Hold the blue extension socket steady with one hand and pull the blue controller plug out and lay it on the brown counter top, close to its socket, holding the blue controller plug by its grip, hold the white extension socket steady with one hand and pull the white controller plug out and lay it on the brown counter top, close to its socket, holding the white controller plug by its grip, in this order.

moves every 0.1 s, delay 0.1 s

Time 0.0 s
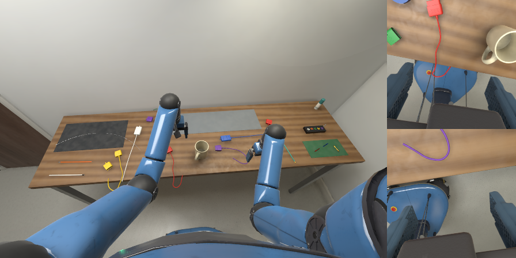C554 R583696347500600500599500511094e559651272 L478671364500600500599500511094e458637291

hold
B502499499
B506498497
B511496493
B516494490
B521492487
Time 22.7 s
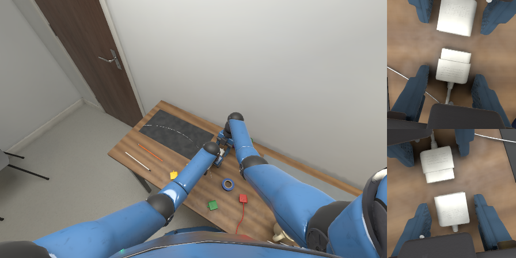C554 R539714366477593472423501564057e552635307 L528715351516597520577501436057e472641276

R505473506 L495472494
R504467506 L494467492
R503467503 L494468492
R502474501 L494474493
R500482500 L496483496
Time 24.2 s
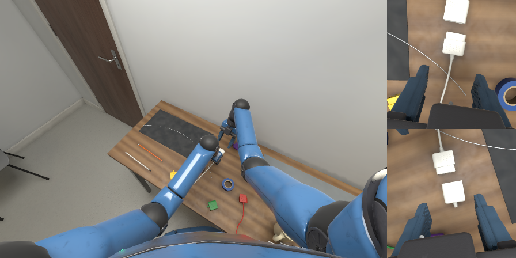C554 R541695369477593472424501564057e553635306 L525695347516597520577501436057e468645271

hold
hold
hold
hold
hold
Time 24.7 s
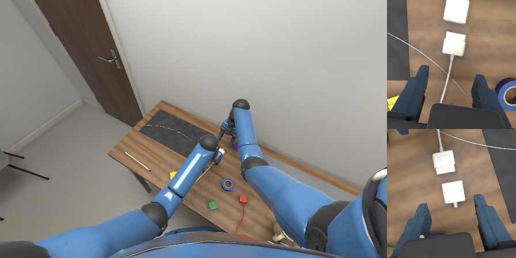C554 R541695369477593472423501564057e553635306 L525695347516597520577501436057e468645271

done
